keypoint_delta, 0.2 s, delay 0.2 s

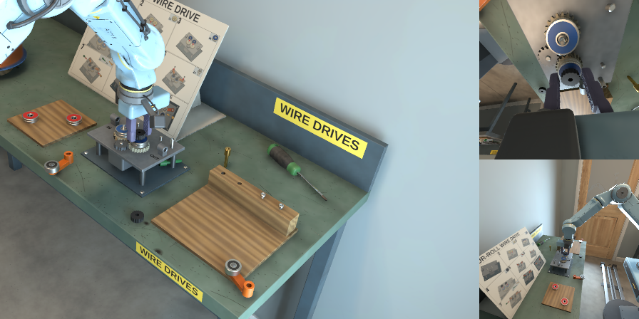R -135 614 892, -2 100 -1, 66 2 75, 32. Base. Camera 707, 8 59 81, 99 -14 0

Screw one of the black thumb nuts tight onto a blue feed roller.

R504500501523501522475499479
